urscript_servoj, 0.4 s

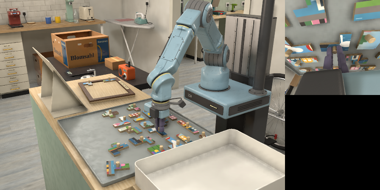R joints -33 49 -10 89 -3 50 -2, 574 260 889, 0 0 -100, 13 -99 0, 11. Torso joints 542. Base. Camera 1134 1109 1417, -46 -81 -36, -86 50 -2
servoj([-0.5736, 0.8521, -0.1664, 1.5549, -0.0527, 0.8752, -0.0297])
rq_move(218)
set_torso([0.542])
set_base([0.000, 0.000, 0.0000])

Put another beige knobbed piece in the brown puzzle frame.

servoj([-0.5739, 0.8254, -0.1705, 1.5528, -0.0677, 0.9092, -0.0382])
rq_move(255)
